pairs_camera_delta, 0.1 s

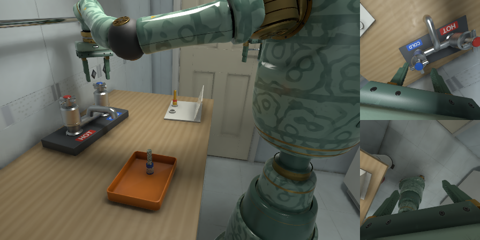R 354 -301 1074, -3 89 45, 81 -24 53, 110. L -293 -154 785, -4 89 45, -85 21 -49, 56. Base. Camera 409, 3 -89 -45

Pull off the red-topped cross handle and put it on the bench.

R: position x=+0 y=+0 z=+0 | L: position x=-2 y=-2 z=-8 rotation rx=+0.3 ry=-8.5 rz=-4.3 | base forward=+0 left=+0 turn_left=+0.0
